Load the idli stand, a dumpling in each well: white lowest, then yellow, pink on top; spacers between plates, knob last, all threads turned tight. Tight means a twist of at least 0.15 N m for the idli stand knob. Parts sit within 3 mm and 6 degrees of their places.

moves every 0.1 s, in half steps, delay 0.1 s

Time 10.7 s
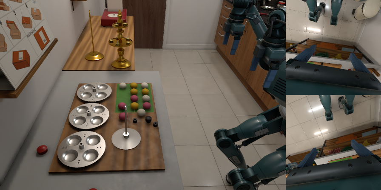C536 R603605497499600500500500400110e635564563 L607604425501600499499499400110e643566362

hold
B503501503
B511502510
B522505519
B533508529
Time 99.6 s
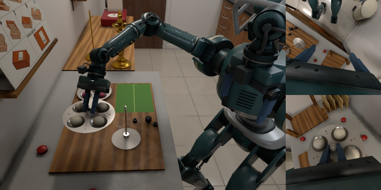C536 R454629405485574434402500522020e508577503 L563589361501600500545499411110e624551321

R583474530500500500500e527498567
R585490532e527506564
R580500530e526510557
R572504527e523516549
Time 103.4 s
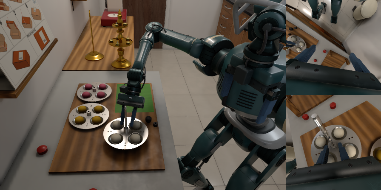C536 R484659423484574434403500523031e516598528 L563589361501600500545499411110e624551321

R524504581500498500500
R527532581500496500500
R527546572500494500500
R520548552
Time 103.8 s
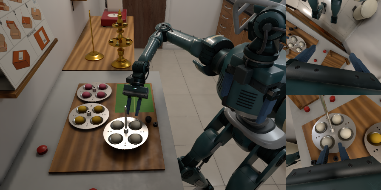C536 R490664440486573434402499520031e530604542 L563589361501600500545499411110e624551321

R510544529
R502530511
R500514503500498500500
hold
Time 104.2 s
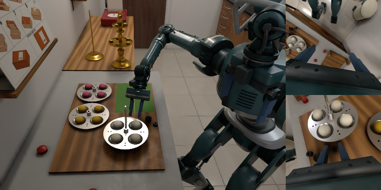C536 R491671444487573433402499519031e533605543 L563589361501600500545499411110e624551321

hold
hold
R500512500
R500524500
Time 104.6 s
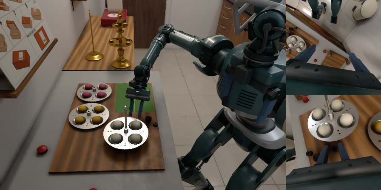C536 R491672444487573433402499519031e532605543 L564589361501600500545499411110e624551321

R500528500
R500528500
R500516500
hold
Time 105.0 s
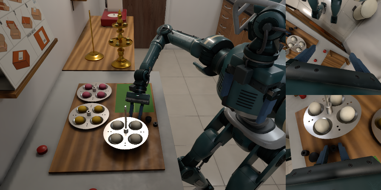C536 R491677444487573433402499519031e530606542 L563589361501600500545499411110e624551321

hold
R500500500500500500469
hold
hold
hold
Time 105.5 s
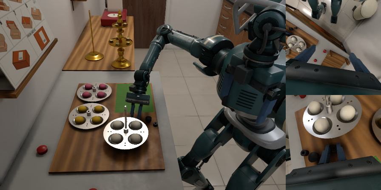C536 R491677444487573433402499519020e530606542 L563589361501600500545499411110e624551321

R501498499
R501484499
R499464499
R499436499
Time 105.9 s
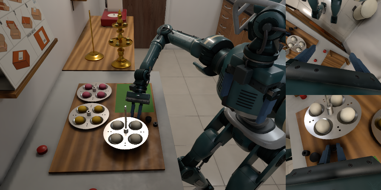C536 R491673444487573433402499519020e531606543 L563589361501600500545499411110e624551321

R497414497
R498404489
R494404478
R489408467
